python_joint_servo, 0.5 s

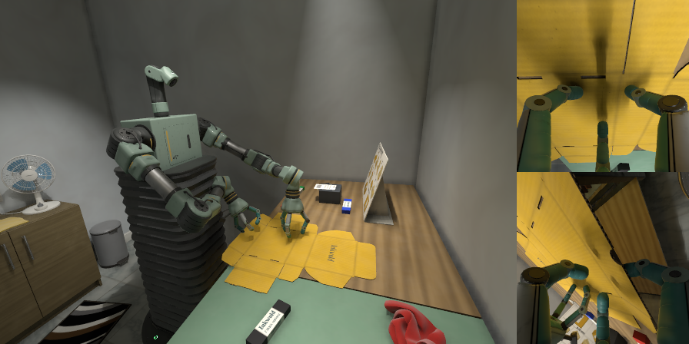R joints 52 7 -98 115 64 -133 31, 395 38 32, 58 0 -82, -40 87 -29, 47, tips 0 -30 133, 30 18 134, -25 15 132. L joints 54 18 -60 72 92 -103 -75, 558 81 21, 1 -20 -98, 87 48 -9, 69, tips 0 44 146, 36 -20 145, -37 -21 145. Torso joints 407. Base. Camera 835 -792 561, -41 87 -28, 91 41 -7
right.servo_j([0.900, 0.124, -1.714, 2.002, 1.124, -2.316, 0.548])
right.gripper.move(0.047)
right.move_thumb(0.000, -0.030, 0.133)
right.move_index(0.030, 0.018, 0.134)
right.move_middle(-0.025, 0.015, 0.132)
left.servo_j([0.943, 0.312, -1.049, 1.257, 1.611, -1.790, -1.309])
left.gripper.move(0.069)
left.move_thumb(0.000, 0.044, 0.146)
left.move_index(0.036, -0.020, 0.145)
left.move_middle(-0.037, -0.021, 0.145)
torso.move(0.407)
base.move(0.000, 0.000, 0.000)

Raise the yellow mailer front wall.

right.servo_j([0.969, 0.180, -1.671, 2.048, 1.136, -2.319, 0.508])
right.gripper.move(0.018)
right.move_thumb(0.000, -0.025, 0.131)
right.move_index(0.017, 0.010, 0.128)
right.move_middle(-0.018, 0.010, 0.129)
left.servo_j([0.910, 0.313, -1.042, 1.233, 1.591, -1.750, -1.350])
left.gripper.move(0.075)
left.move_thumb(0.000, 0.041, 0.146)
left.move_index(0.048, -0.024, 0.149)
